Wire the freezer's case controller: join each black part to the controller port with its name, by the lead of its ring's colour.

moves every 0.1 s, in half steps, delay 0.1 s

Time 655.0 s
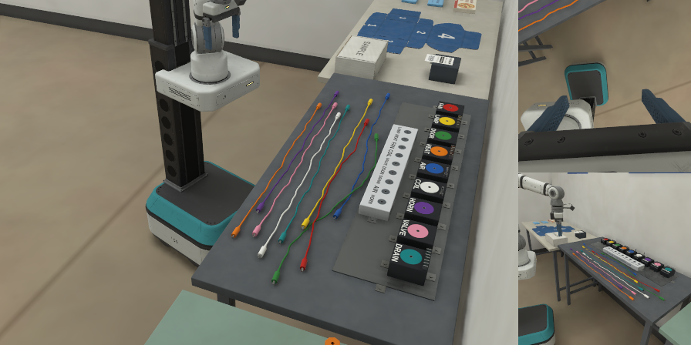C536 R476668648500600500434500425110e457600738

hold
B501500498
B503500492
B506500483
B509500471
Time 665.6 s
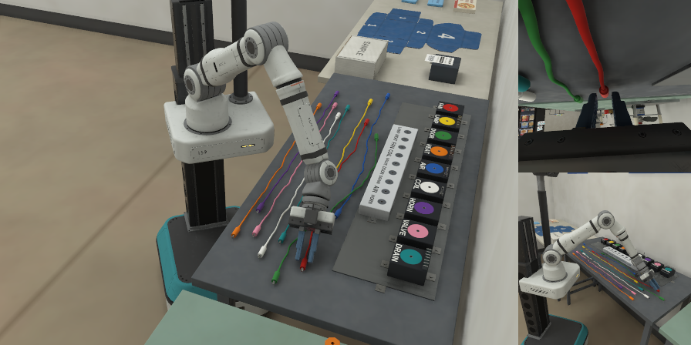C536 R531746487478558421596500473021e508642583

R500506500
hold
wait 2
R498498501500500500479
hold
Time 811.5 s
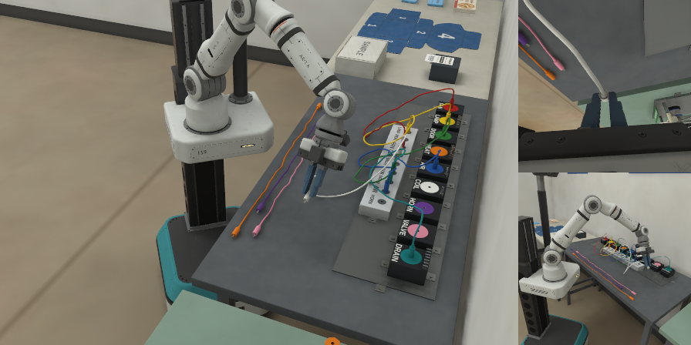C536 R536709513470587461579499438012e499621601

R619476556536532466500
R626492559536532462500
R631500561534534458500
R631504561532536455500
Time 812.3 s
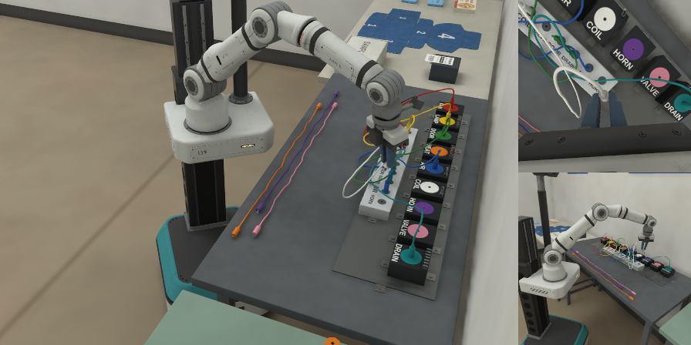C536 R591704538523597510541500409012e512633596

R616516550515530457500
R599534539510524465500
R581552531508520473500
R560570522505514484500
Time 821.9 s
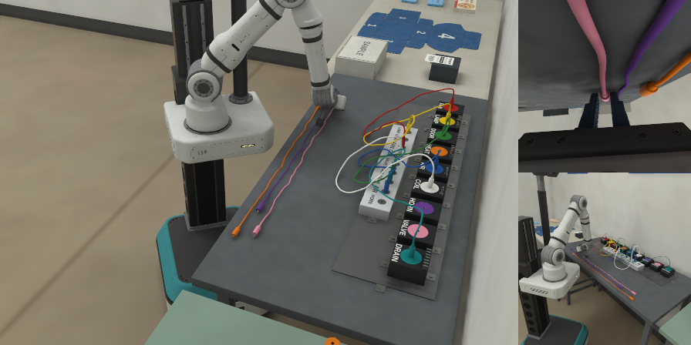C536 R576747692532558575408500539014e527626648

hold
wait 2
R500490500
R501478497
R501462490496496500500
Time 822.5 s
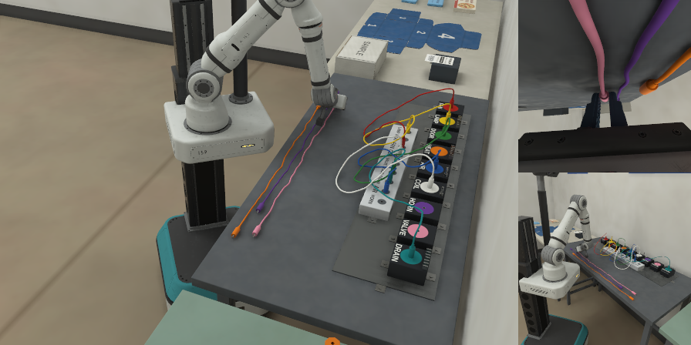C536 R576746692532558575408500539012e527626648

R506448481492494502500
R511430466485490506500
R516416450478486510500
R522410431469480510500
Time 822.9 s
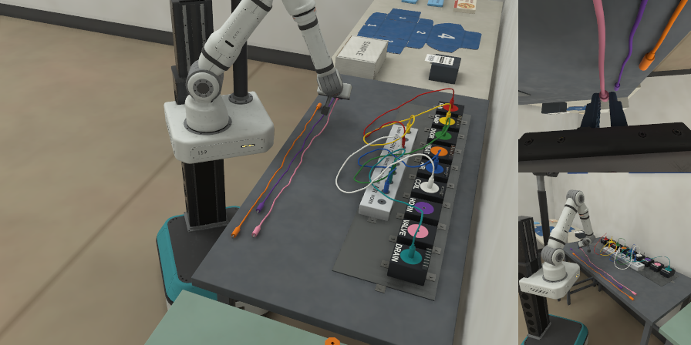C536 R578733686526564572406500534012e517618646

R525412416462476509500
R529420402456472511500
R532432391450470509500
R535450381445468507500
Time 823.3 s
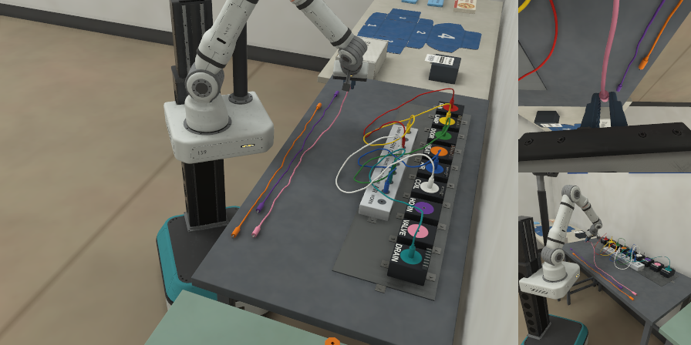C536 R583715667509584553401501516012e505611644

R536466373441466505500
R536484366436464501500
R540496360434462495500
R540502357433460491500
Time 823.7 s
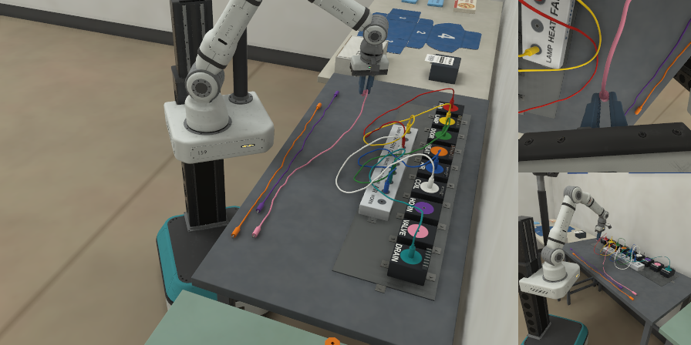C536 R591709639500599513400501491012e507612643

R542502356434460488500
R540506360437462484500
R539512367442464482500
R536526382453470480500
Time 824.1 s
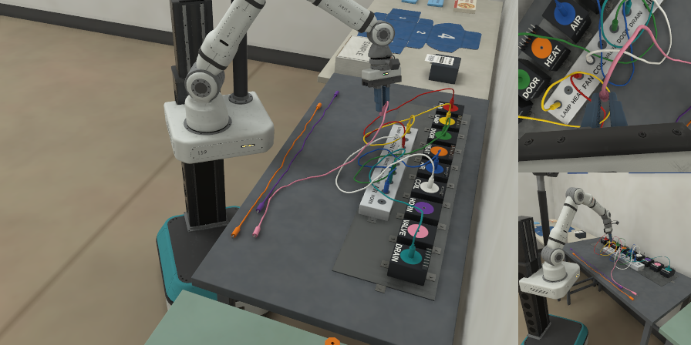C536 R600709609513594468407500464012e510614641

R531544403464476483500
R525564429475482488500
R519574451485488493500
R513572470
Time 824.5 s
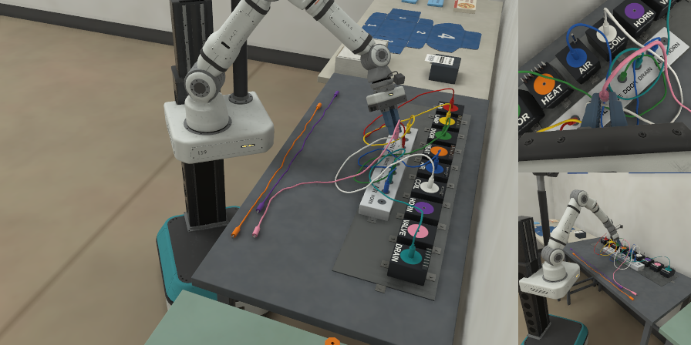C536 R607718590529582450413500450012e514617637

R507560483
R504540491
R503524496
R502512499
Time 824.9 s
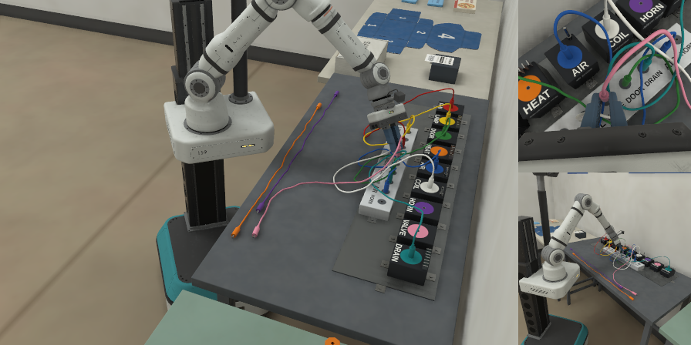C536 R609728586530581449414500449012e521622633

hold
hold
hold
hold
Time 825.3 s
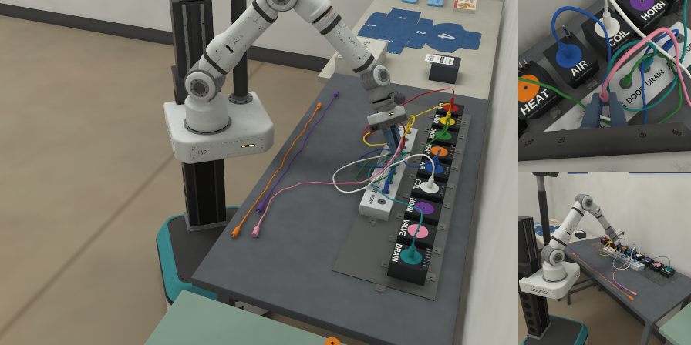C536 R609729586530581449414500449012e522623633

hold
R494502497
R487506493
R487510493
R494514497
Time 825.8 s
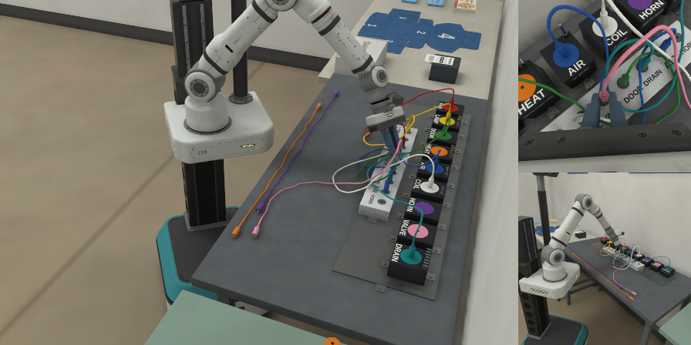C536 R607730585531581449414500449012e521623633

R499514498
R500512500
R503506501
R506502503
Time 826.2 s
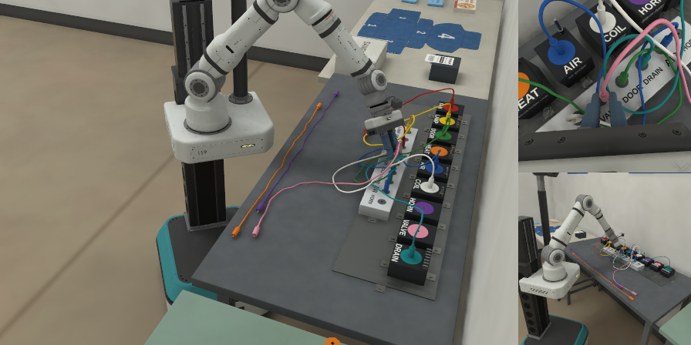C536 R607733585530581449414500449012e522624632

R509500504
R509500504
R506498503
hold
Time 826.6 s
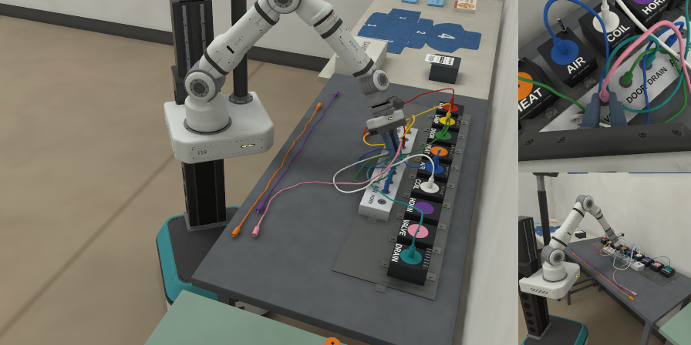C536 R609733585530581449414500449012e523625632

hold
hold
R498504501
R499506503
R499512503
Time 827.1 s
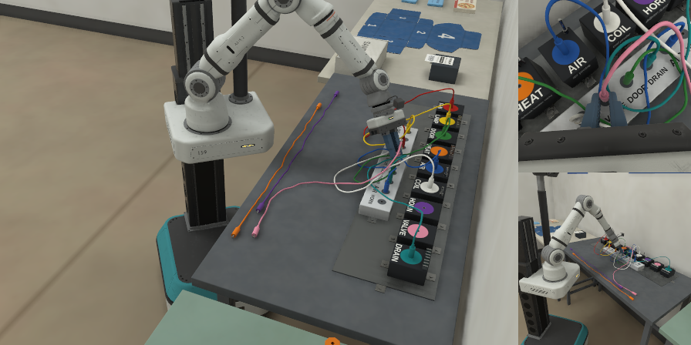C536 R609733586530581449414500449012e524625632

R500518500
R500522500
R500526500
R500528500
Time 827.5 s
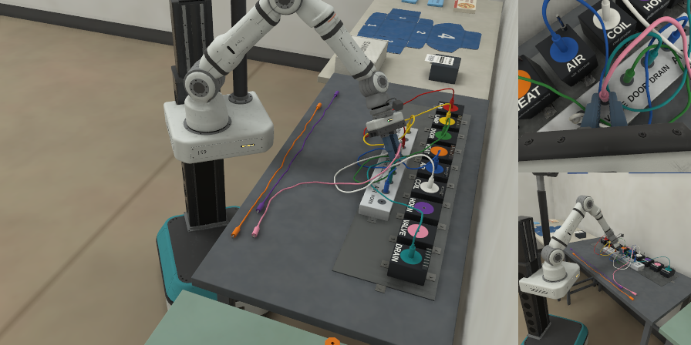C536 R609735586531580449414500449012e525626632

R498526501
R500528500
hold
hold
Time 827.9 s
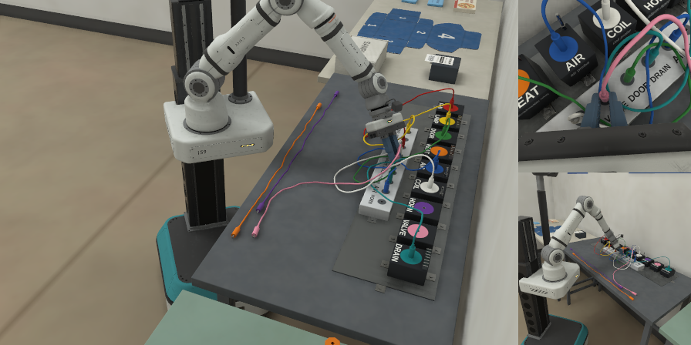C536 R609736586531579448414500449012e525626632

R500520500
R500512500
R500504500
R498498501
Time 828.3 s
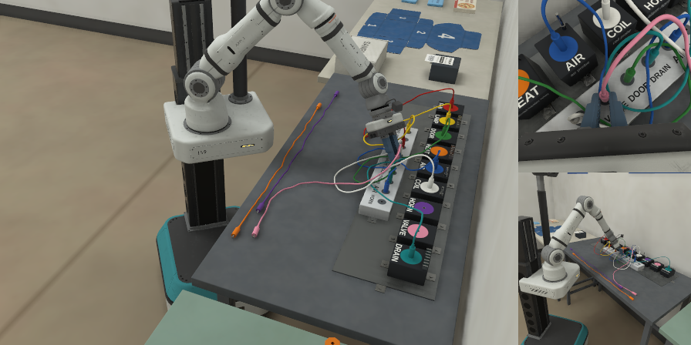C536 R609736586531580448414500449012e525626632

hold
hold
R498496501500500500517
hold
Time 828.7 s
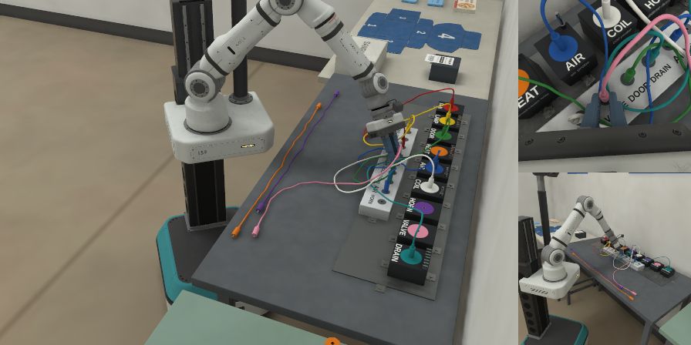C536 R609736586531580449414500449012e525626632

hold
hold
hold
hold
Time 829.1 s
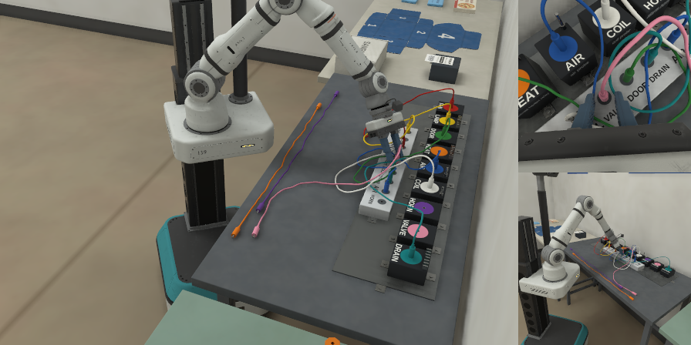C536 R608735586531580449414500449029e524625632

R501500502
R498494505
R494484510
R490466519
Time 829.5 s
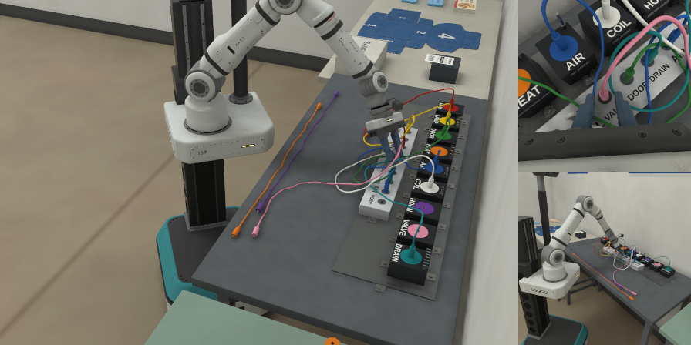C536 R608735586530580449414500449029e524625633

R484448529
R477428538
R470414541503498501500
R464412534506492503500
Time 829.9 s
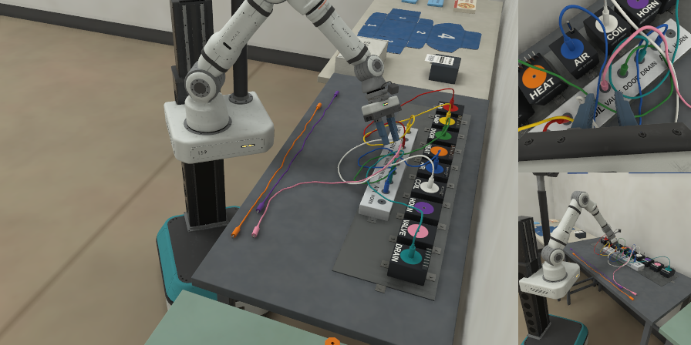C536 R604722593531580449414500448029e517619637

R457422521508486507500
R451440502512480509500
R445458487517472514500
R442474468519466519500
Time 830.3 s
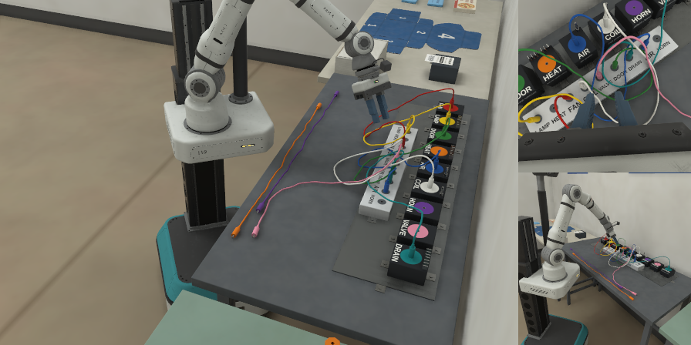C536 R594707596532586459421500438029e501609639

R438486457520460521500
R432492451521454525500
R426494447521450530500
R421494443521444534500
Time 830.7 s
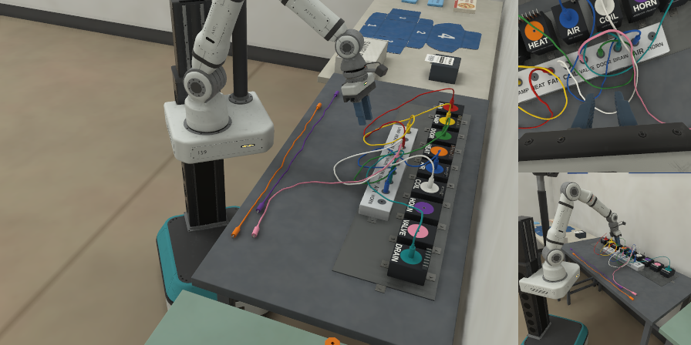C536 R580704587525595482444499417029e491606635

R415496437519442540500
R411496433512440543500
R408496432508438544500
R408498432503438546500
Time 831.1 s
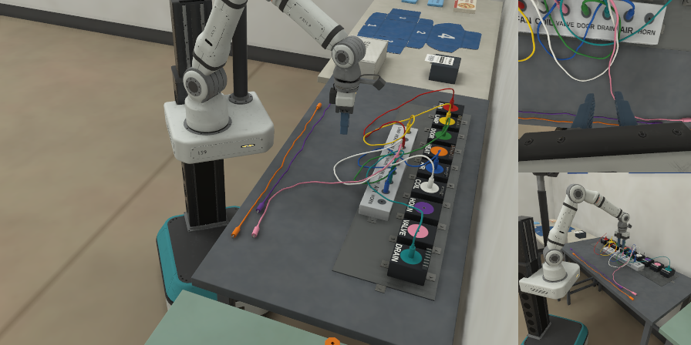C536 R562703574501600500483500401029e492608626

R409500429498438547500
R411504428491438546500
R410508431486438546500
R412520430483438544500
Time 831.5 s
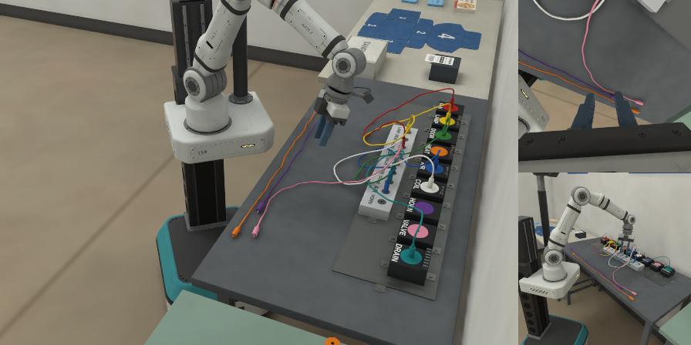C536 R542703559470595491528500404029e495611619

R413534429477438542500
R413548429473438538500
R417558431469440535500
R423564437468444529500
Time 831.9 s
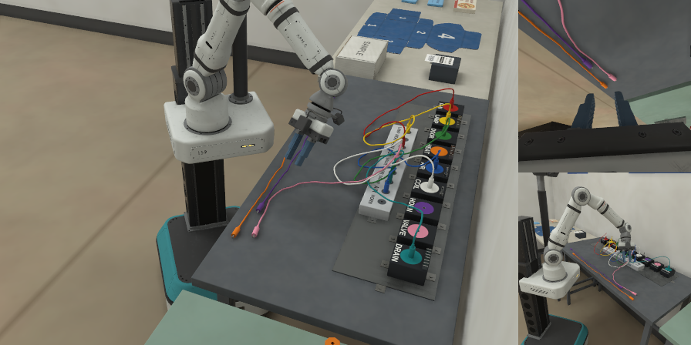C536 R523711544455580460566500425029e494611618

R433568443470448523500
R447572458476456518500
R463574470481466511500
R479568482487478505500
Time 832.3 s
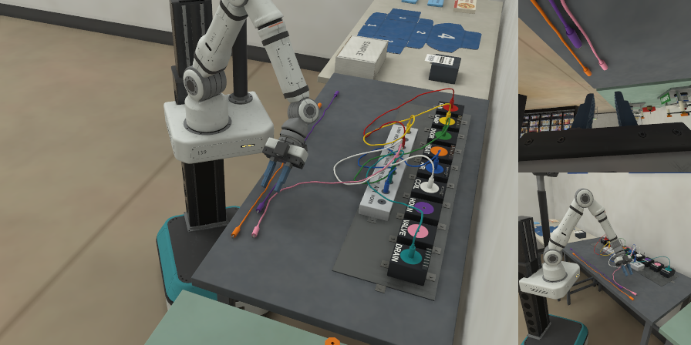C536 R509726533461562432587500451029e495613613

R488558491493486504500
R495544496
R499530498
R501514502
